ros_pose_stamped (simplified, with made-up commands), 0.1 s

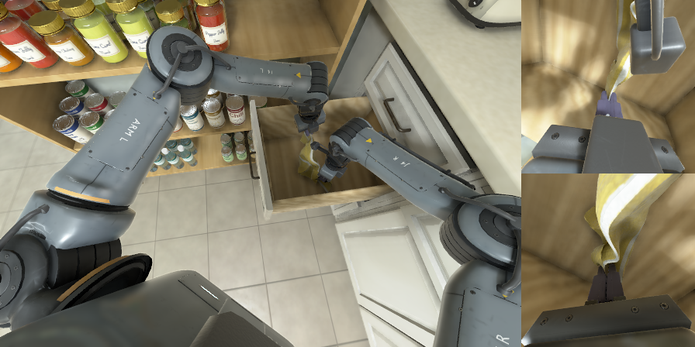R 545 -62 525, -3 -6 -100, 99 -10 -2, 6. L 654 78 600, 25 -13 -96, -71 65 -27, 3. Base. Head 31 69. Camera 208 29 1184, 31 19 -93, 52 -85 0
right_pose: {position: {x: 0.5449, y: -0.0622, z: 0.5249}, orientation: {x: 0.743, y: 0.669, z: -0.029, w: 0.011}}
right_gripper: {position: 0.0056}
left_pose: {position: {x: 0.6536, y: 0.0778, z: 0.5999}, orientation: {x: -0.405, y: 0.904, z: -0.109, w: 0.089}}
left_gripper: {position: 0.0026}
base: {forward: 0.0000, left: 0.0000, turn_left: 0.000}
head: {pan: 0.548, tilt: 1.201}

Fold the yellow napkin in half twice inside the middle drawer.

right_pose: {position: {x: 0.5435, y: -0.0619, z: 0.5279}, orientation: {x: 0.742, y: 0.669, z: -0.029, w: 0.011}}
right_gripper: {position: 0.0000}
left_pose: {position: {x: 0.6537, y: 0.0778, z: 0.6009}, orientation: {x: -0.404, y: 0.904, z: -0.109, w: 0.089}}
left_gripper: {position: 0.0007}
